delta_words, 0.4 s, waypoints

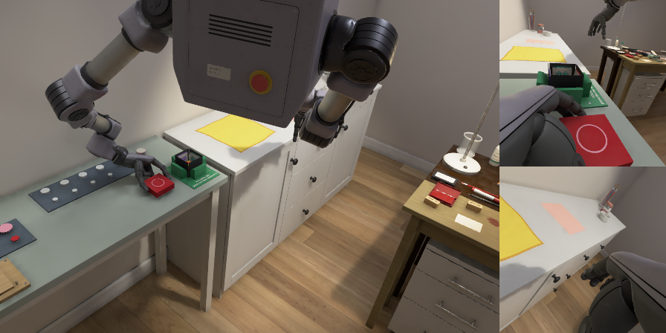R 270 747 1396, 0 100 0, 36 0 93, 96, tips 15 -12 123, 26 105 124, 5 106 125, -16 106 122, -40 102 103. L -245 846 1122, 54 73 -43, -63 1 -78, 76, tips 15 -3 125, 25 -94 126, 5 -94 125, -12 -42 56, -28 -39 51. Base. Camera 872, 5 55 83, 100 -10 0

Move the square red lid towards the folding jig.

R down 1 L down 8 tipaway 0 close 15t500494500i500504500m500503500r500499500l500500500 B500500500
